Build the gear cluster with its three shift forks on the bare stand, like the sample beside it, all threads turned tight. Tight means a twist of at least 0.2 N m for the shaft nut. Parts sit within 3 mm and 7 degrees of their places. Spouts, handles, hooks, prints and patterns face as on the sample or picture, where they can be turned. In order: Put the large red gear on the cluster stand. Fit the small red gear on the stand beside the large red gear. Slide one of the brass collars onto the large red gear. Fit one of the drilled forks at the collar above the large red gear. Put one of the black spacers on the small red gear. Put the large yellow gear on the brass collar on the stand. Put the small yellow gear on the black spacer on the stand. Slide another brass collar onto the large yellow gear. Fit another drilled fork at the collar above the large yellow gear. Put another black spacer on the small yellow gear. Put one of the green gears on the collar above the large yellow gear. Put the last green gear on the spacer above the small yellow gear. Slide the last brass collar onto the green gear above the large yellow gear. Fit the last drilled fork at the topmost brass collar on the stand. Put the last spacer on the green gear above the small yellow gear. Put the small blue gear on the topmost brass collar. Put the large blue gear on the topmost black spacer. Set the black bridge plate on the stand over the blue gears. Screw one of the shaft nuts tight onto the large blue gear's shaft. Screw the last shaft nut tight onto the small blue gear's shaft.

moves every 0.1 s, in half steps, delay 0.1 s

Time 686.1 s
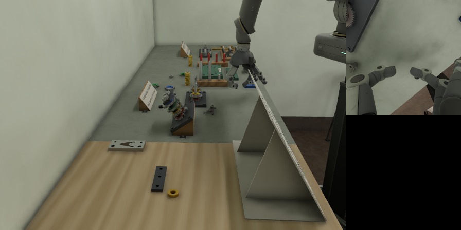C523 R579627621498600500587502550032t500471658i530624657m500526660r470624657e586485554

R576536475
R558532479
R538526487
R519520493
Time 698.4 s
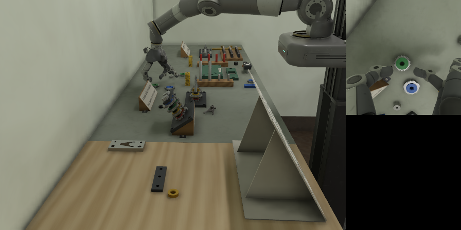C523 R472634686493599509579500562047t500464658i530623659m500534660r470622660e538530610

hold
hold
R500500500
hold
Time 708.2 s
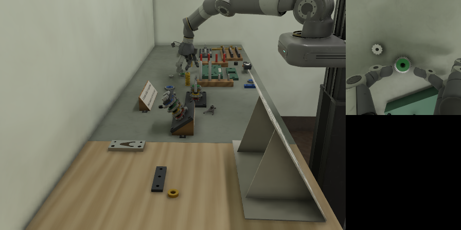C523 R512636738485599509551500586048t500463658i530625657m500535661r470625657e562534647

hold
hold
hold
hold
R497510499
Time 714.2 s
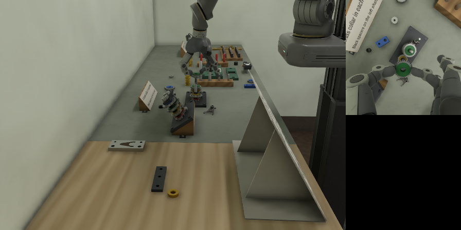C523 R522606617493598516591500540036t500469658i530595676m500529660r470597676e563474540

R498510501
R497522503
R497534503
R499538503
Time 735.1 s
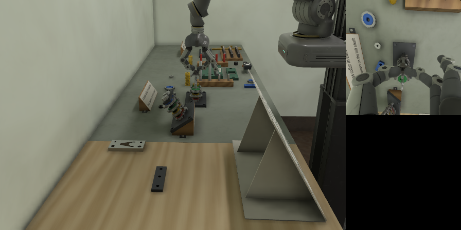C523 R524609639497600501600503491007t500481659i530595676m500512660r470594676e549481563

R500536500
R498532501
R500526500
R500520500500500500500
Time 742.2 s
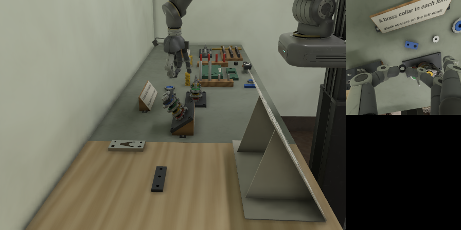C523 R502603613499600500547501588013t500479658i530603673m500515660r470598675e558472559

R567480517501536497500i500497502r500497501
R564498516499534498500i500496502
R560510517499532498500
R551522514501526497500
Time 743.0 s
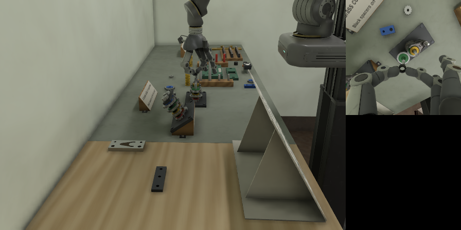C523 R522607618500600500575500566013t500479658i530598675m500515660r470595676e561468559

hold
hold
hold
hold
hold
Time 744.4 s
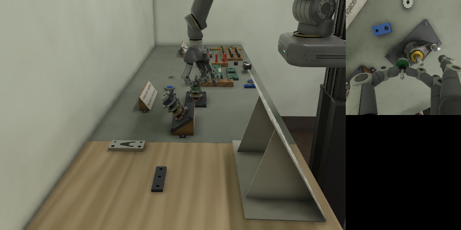C523 R522621618500600500576500565012t500479658i530597676m500515660r470595676e552477561

hold
R500502500
hold
hold
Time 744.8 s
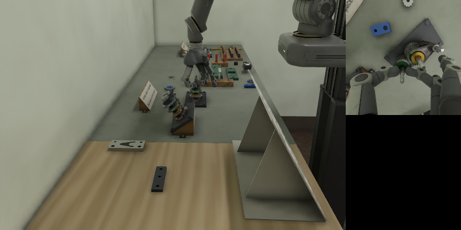C523 R522622618500600500576500565012t500479658i530597676m500515660r470595676e552478561

R500498500t500506497m500491495
R500494500t500502499m500497498
R500482500t500499500m500501500
R503466501t500498500m500502500
R509442507t500496500m500504500
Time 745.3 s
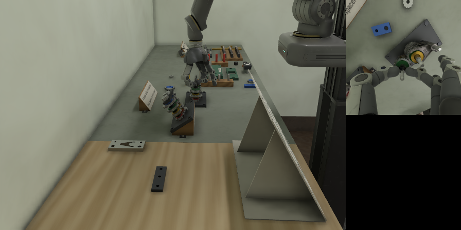C523 R522618618500600500576500565013t500479658i530597676m500515660r470595676e554475560

R518428519t500492500i500509495m500510500r500510495
R542454542t500487500i500516490m500516500r500517491
R565492562t500490500i500520487m500513500r500517490
R573516572i500516489r500516489
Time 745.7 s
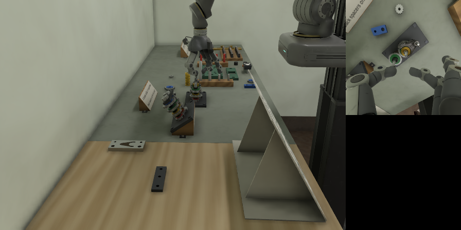C523 R531608626500600500576500565037t500468658i530611668m500529660r470609669e560467565

R575524570i500513491r500513490
R574526568t500499500i500508494
R575526570r500506496
R575526570i500502498r500504497
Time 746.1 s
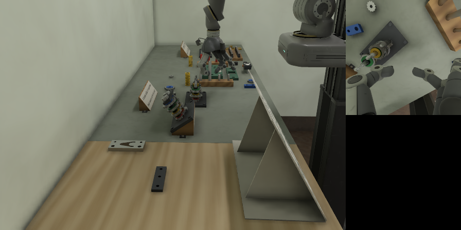C523 R547614642500600499576500565043t500466658i530623658m500532660r470622659e559468581

R575524570
R575524570
R575526570r500504497
R573526570
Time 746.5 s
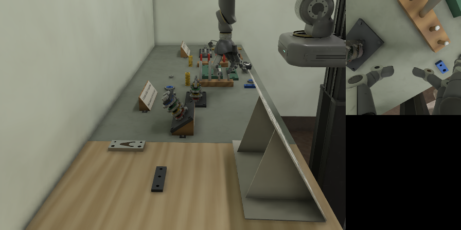C523 R564620657500600499576500565043t500466658i530625657m500532660r470621660e560470600

R573524570r500504496
R575524570r500501499
R574526568
R574524568e520530574
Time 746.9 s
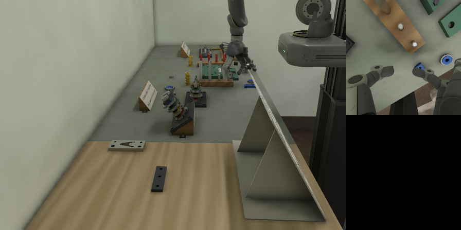C523 R580626673500600499576500565043t500466658i530625657m500532660r470625656e564476619

R575524570
R575524570
R571524567
R561524558502502499500
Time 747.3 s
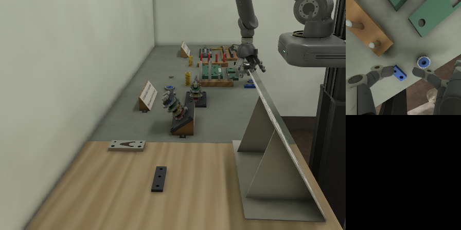C523 R597631688500600499576501565043t500466658i530625657m500532660r470625657e570483635

R550522545
R533516530
R517512517
R507508506
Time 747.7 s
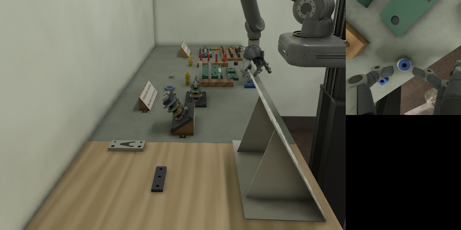C523 R605635695500600500576500565043t500466658i530625657m500532660r470625657e574488643

R501502502
hold
hold
hold
R499510498
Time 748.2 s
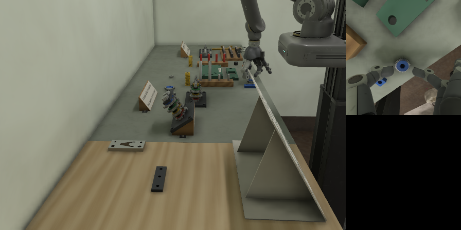C523 R605635696500600500576500565043t500466658i530625657m500532660r470625657e574488643

R497520499
R498522501
R500516500
hold
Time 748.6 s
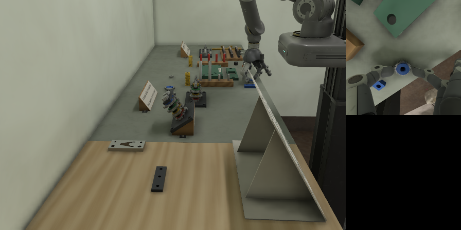C523 R605640696500600500576500565043t500466658i530625657m500532660r470625657e574491645

hold
hold
R500500500t500506500m500495500
hold
Rt500506500m500495500
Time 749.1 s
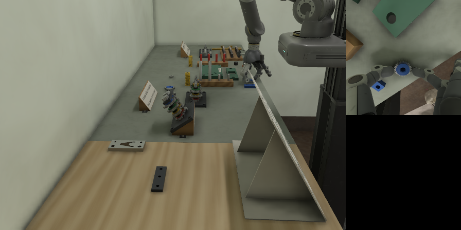C523 R605640696500600500576500565038t500468658i530625657m500530660r470625657e574491645

Rt500504500m500495500
Rt500498500m500495500
Rt500499499m500498499
Rt500502498i500496504m500495497r500495504
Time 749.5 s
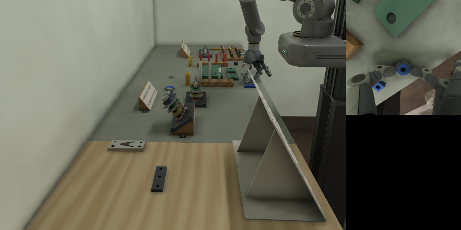C523 R605640696500600500576500565032t500470659i530625657m500525661r470625657e574491645

Ri500494505m500497498r500493506
Rt500505498i500493506m500495498r500493506
R500496500i500494505m500494498r500492506
R499486498t500505498i500493505m500493497r500492506
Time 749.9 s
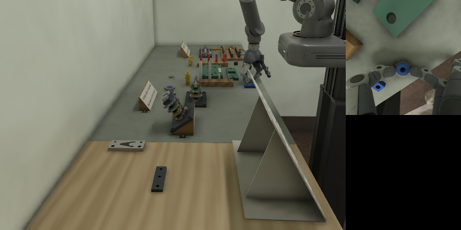C523 R605640695500600500576500565031t500470658i530619662m500525660r470618662e574491645

R497472497t500506498i500494504m500492497r500492505
R484458487i500494504m500491497r500492505
R463446472t500507497i500493505m500490496r500492505
R446448455t500507497i500492505m500489495r500492505
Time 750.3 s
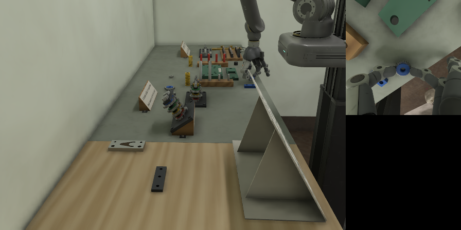C523 R602633694500600500576500565031t500471658i530611667m500525660r470608669e572484638

R431460443t500508497i500493504m500488495r500492504
R425468439i500495503m500487494r500493504
R421470436i500494503r500494503
R421470436498498501500i500494503r500495502
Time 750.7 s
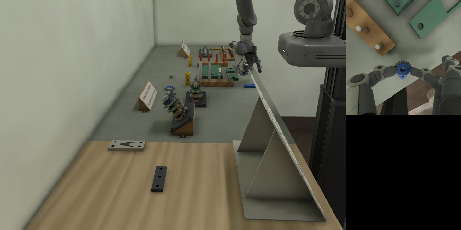C523 R587624681500600501576499565031t500471658i530604672m500525660r470600674e565476621

R423470436
R421472436i500495502r500498501
R422472438
R421470436
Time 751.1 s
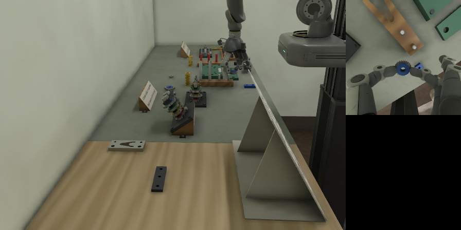C523 R569617667500600500576500565031t500471659i530597675m500525660r470595676e561470603

R423470436
R424472437
R422472438
R422470438e495496422
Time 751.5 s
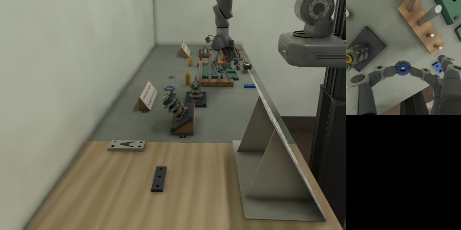C523 R552611653500600500576500565031t500471659i530596676m500525660r470595676e559467586

R421470436
R421472436500498500500
R422472438
R431480443
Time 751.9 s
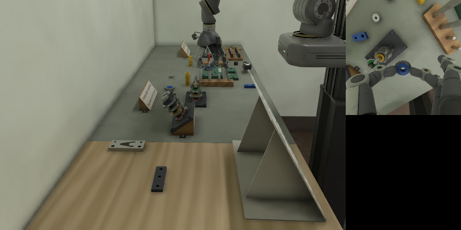C523 R535605639500600500575500566031t500471659i530596676m500525660r470595676e559467570

R441496452
R459510467
R481518484
R494516496
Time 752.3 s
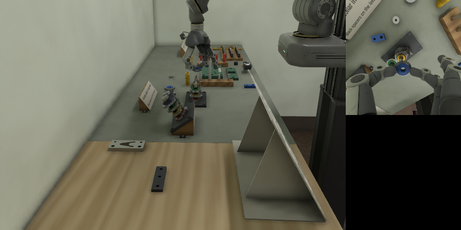C523 R523604630501600500575499566031t500471659i530596676m500525660r470595676e558470564

hold
hold
hold
hold
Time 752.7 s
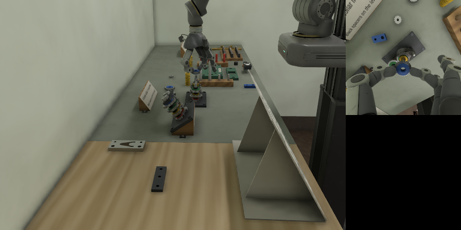C523 R523606629500600500575500566031t500471659i530596676m500525660r470595676e557471565

hold
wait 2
R501510502
R501524502
R500534500
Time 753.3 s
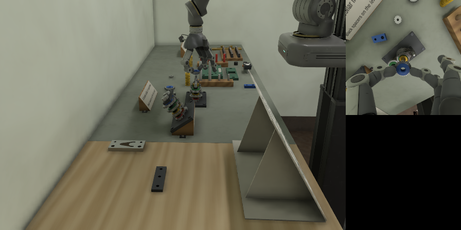C523 R523608630500600500575500566031t500471659i530596676m500525660r470595676e556472565

R500536500
R500536500
R501534502
R500524500
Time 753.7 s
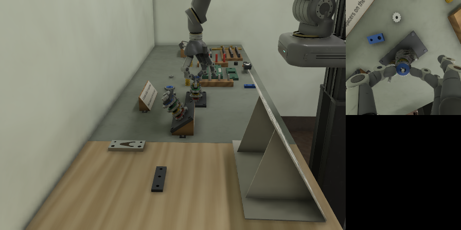C523 R523616630500600500575500566031t500471659i530596676m500525660r470595676e552477567

R500514500
R500506500
hold
hold
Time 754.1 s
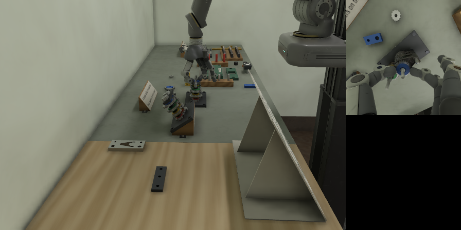C523 R523619630500600500575500566031t500471659i530596676m500525660r470595676e551478568

Rt500504498m500493498
R500496500t500499500m500499500
R498484501t500498500m500502500
R496470506500498500500t500497500m500503500
R485460523500492500500t500494500i500507497m500508500r500507497
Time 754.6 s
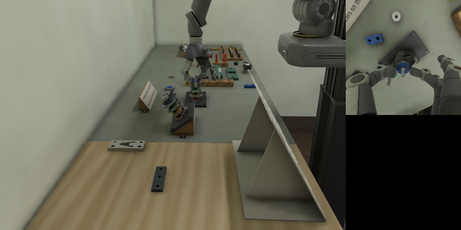C523 R523615630500600500575500566033t500470658i530596676m500526661r470595676e552476568

R472460543500486500500t500495500i500518490r500517491
R456480562500480500500t500497500i500520488r500522486
R447504574499474498500i500516489r500519487
R443514580499472498500i500513490r500514490
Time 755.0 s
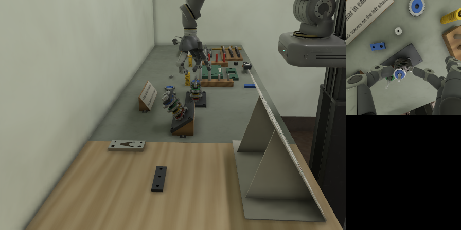C523 R514611643501600500564500577044t500465658i530615665m500533661r470615664e550479576

R442514583501472502500i500509493r500508493
R444514582501472502500i500506495
R444514582499472503500i500503497r500503497
R441518581499474503500m500499499
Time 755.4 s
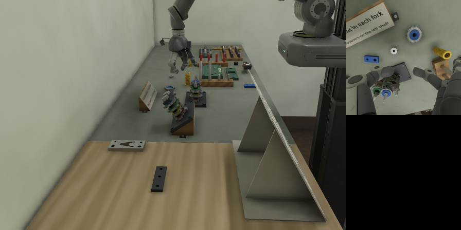C523 R501614661501600500546500589044t500465658i530623658m500533661r470620661e544490592

R446526577501476502500r500505496
R459548559501480502500r500505496
R472570539501486502500r500503497
R486576518r500501499
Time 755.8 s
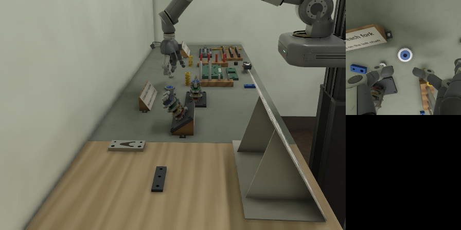C523 R492624674501600499532500595043t500465658i530624657m500532660r470624658e541505606

R495566504501498504500r500502498
R500546500
R499528498
hold
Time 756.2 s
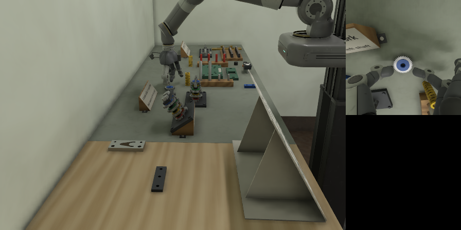C523 R491635675500600500531500595043t500465658i530624657m500532660r470623659e540512608

hold
hold
R500500500
hold
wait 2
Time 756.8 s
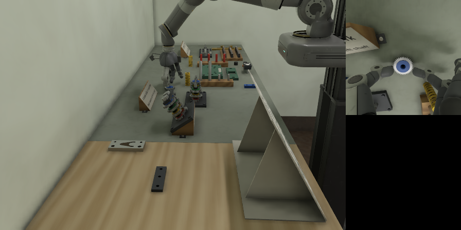C523 R491636675500600500531500595043t500465658i530624657m500532660r470623658e540512608

R502510499t500503499m500499500r500501499
R502518499t500505498i500498502m500495498r500499500
R500518500t500503500i500500501m500499500r500502498e495518498
R500512500t500504499i500498502m500495499r500501499
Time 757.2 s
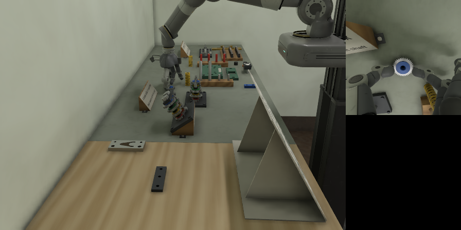C523 R491638675500600500531500595037t500468657i530624657m500529659r470620661e539515608

Rt500501500i500501500m500499500r500505496
R499502498t500503499i500496503m500494499r500502499
Rt500499501i500502498m500501501r500504496
hold
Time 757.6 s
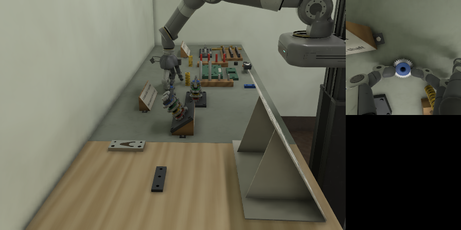C523 R491639675500600500531500595032t500470657i530622659m500526659r470622659e539515608

Rt500503501m500498502
Rt500505500m500496501
hold
Rt500501500m500495500
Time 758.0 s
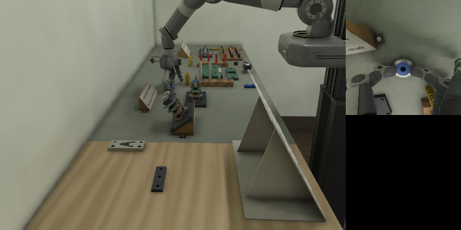C523 R491639675500600500531500595029t500472658i530625657m500525660r470621661e539515608

R500502500t500501499i500499501m500497499r500503497
Rt500503498i500495505m500493497r500500499
Rt500506497i500493506m500490496r500496503
Ri500493506r500494505
Rt500507497i500492506m500490496r500494504
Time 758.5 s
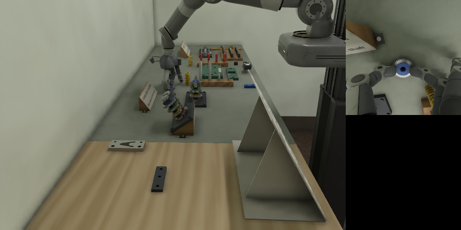C523 R491639675500600500531500595029t500472658i530618662m500524660r470614666e539515608

Ri500492506r500496503
Ri500492506r500497502
Ri500492505r500495503
R500500500i500492505r500497502
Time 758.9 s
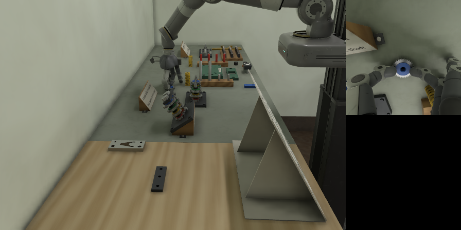C523 R491639675500600500531500595029t500472658i530610669m500525660r470609670e539515608

R500494500i500493504r500497502
R500482500i500493504r500497502
R500464500i500494503r500498501
R500440500
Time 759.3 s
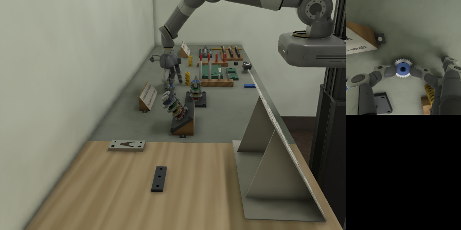C523 R491635675500600500531500595029t500472658i530601674m500524660r470605672e539512607

R503422497500502500500i500496502
R513416478499510498500i500496502r500498501
R524422456499516498500
R534442433500524500500
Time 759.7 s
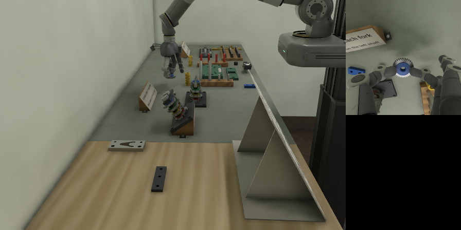C523 R494619670500600500537500593029t500472658i530597676m500524660r470604673e542498600

R542462421500530500500i500498500r500497501
R546472415499530498500
R546472415499530498500i500499500r500497501
R546474413499532498500r500496502
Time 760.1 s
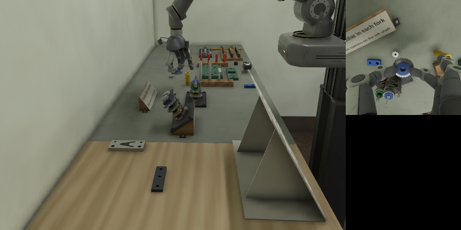C523 R504611652499600500557500582029t500472658i530594676m500524660r470600674e546484584

R546476413499532498500r500495502e524462420
R546478413499532498500
R544478416499530498500
R542484421499528498500
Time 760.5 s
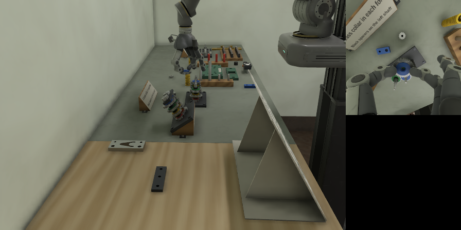C523 R514606633499600500575500566029t500472658i530595676m500524660r470595676e553475566

R539490429499526498500
R531496443499522498500
R523498454499516498500
R516500470499510498500
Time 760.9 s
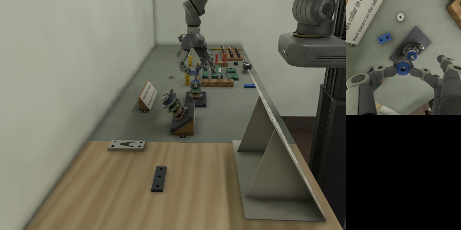C523 R521605620500600500585500552029t500472658i530595676m500524660r470595676e559471556

R509500484499506498500
R503500492
R501500497
hold
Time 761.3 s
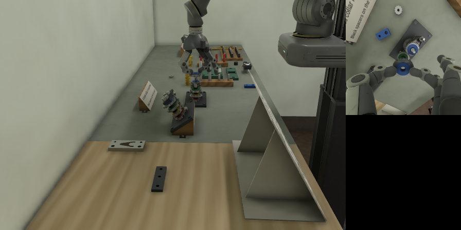C523 R522605617500600500587500550029t500472658i530595676m500524660r470595676e560471554

hold
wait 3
R499510503
R499522503
R499532503
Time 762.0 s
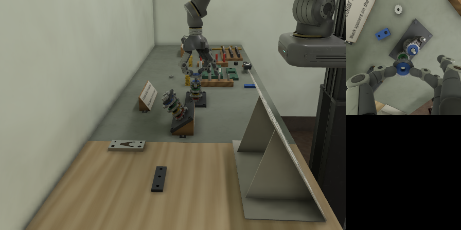C523 R522608618500600500587500550029t500472658i530595676m500524660r470595676e558472554

R500536500
R502536499
R500532500
R500522500
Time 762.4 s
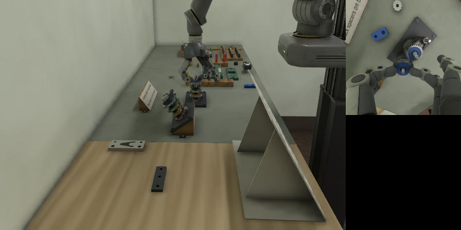C523 R522616618501600500587500550029t500472658i530595676m500525660r470595676e554477556

R500514500
R500506500
hold
hold
